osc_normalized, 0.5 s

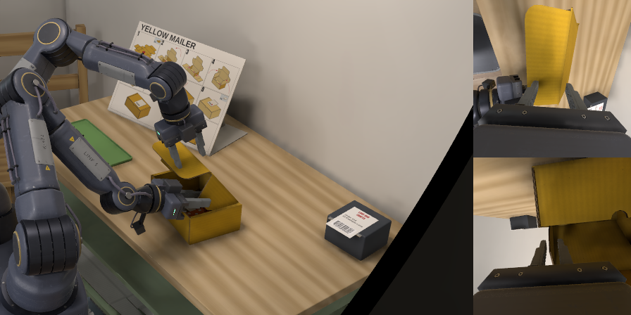R 498 -129 119, 95 -14 -28, 15 99 2, 22. L 500 -70 209, 29 -4 -96, 95 -13 29, 55. Base. Camera -441 -1342 1161, 56 65 -51, 78 -62 7

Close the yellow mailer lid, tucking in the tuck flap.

[-0.278, -0.031, 0.081, 0.099, 0.210, 0.038, 0.60, -0.003, 0.001, 0.002, 0.000, 0.000, 0.000, 0.00, 0.000, 0.000, 0.000]
